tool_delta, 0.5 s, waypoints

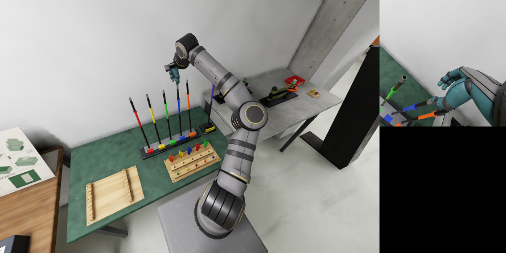R -67 382 612, 0 100 0, -44 0 90, 25, tips 13 22 104, 20 59 105, 5 60 105. Base. Camera 825, 0 76 65, 100 0 0

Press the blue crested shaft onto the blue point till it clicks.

R499499500500500500507t499493502m499500501
